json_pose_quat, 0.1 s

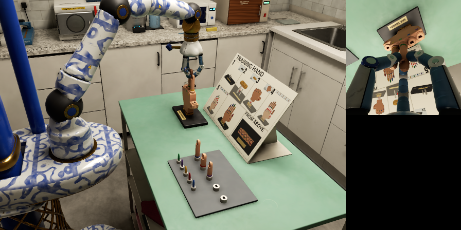R 562 203 210, 3 1 -100, 84 55 3, 11, tips 0 -13 145, 13 7 145, -12 7 145. Base. Camera 133 -892 715, 26 82 -52, 95 -30 1
{"arm": {"position": [0.562, 0.203, 0.210], "rotation": [0.011, 0.476, 0.879, 0.010], "gripper": 0.011, "thumb": [0.000, -0.013, 0.145], "index": [0.013, 0.007, 0.145], "middle": [-0.012, 0.007, 0.145]}, "base": [0.000, 0.000, 0.000]}

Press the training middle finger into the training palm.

{"arm": {"position": [0.562, 0.203, 0.207], "gripper": 0.000, "thumb": [0.000, -0.011, 0.144], "index": [0.010, 0.005, 0.144], "middle": [-0.009, 0.005, 0.144]}}
